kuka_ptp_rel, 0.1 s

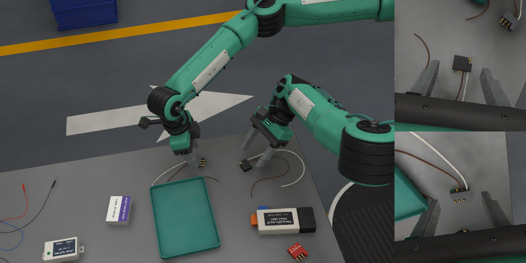R joints 87 17 -99 51 -75 91 -131, 727 -149 842, -25 7 -97, -28 -96 0, 62. L joints 99 -4 -115 95 64 -80 121, 576 -97 845, 57 16 -81, 26 -96 -1, 62. Torso joints 563. Camera 846 628 1843, -11 -64 -76, -97 25 -7

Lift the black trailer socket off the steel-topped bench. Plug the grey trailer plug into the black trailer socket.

R: PTP_REL {A1 -0.21, A2 -0.07, A3 -0.03, A4 -0.21, A5 -0.06, A6 -0.14, A7 -0.16}
R: GRIP(53.7)
L: PTP_REL {A1 -0.23, A2 -0.04, A3 -0.12, A4 -0.43, A5 -0.13, A6 0.20, A7 -0.25}
L: GRIP(53.8)
